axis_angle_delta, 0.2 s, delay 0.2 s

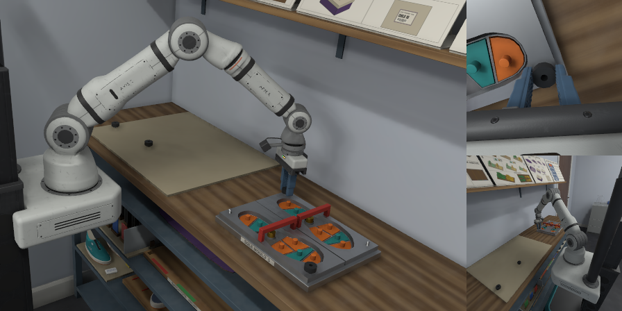R 583 -329 53, 0 0 -100, 30 96 0, 27. Base. Camera -442 -1271 763, 59 69 -41, 78 -62 9

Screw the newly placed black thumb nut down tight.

position: -0.1 -0.1 0.1; gripper: 3.7
base: 0.0 0.0 0.0
